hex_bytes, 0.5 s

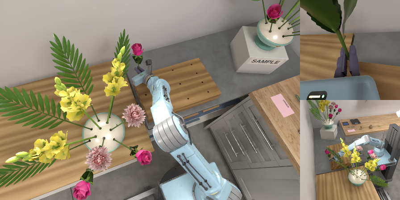R -5 844 542, -57 29 77, 81 3 59, 6. Base. Camera 1793, 6 92 39, 100 -7 0

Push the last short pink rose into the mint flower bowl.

9A08A170E87B969928E33800800800
